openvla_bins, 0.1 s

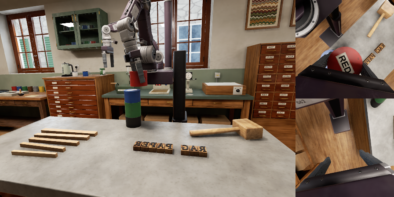R -307 -259 1197, 3 98 22, -21 22 -95, 110. L -43 -98 782, 23 93 27, 34 18 -92, 92. Camera 339, -3 -98 -21

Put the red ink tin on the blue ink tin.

128 128 128 128 128 128 255 120 128 137 128 130 129 189
